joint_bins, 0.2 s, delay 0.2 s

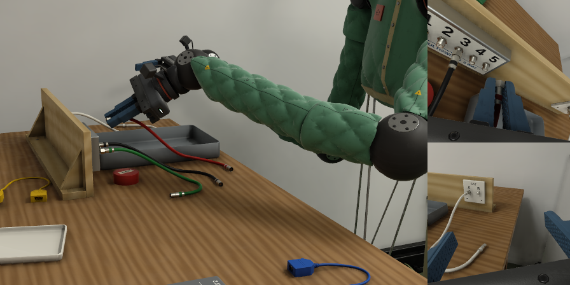R joints 1 16 14 125 57 -49 136, 725 -347 135, 91 41 -7, 41 -87 27, 110. L joints 52 44 -59 112 20 -63 -90, 875 167 123, 84 -15 -52, 15 -86 49, 10. Torso joints 641. Camera 976 1632 452, -21 -94 -25, -98 22 0

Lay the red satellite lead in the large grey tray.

128 128 128 128 128 128 128 255 146 122 123 131 135 98 112 1 128
